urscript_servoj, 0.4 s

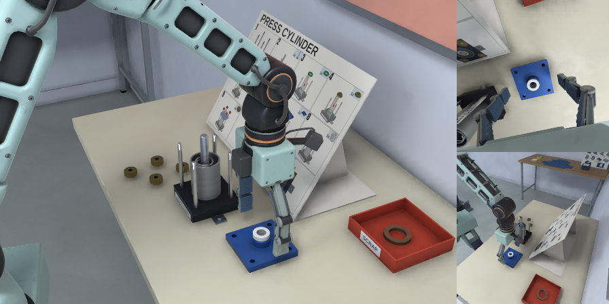R joints -20 24 -1 108 1 48 5, 465 151 848, 0 1 -100, 22 -97 -1, 117. Torso joints 246. Base. Camera 256 -566 1474, 17 83 -54, 98 -21 -1
servoj([-0.3428, 0.4167, -0.0155, 1.8836, 0.0164, 0.8412, 0.0915])
rq_move(40)
set_torso([0.246])
set_base([0.000, 0.000, 0.0000])

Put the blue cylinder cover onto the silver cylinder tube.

servoj([-0.3414, 0.4629, -0.0136, 1.9050, 0.0172, 0.7728, 0.0905])
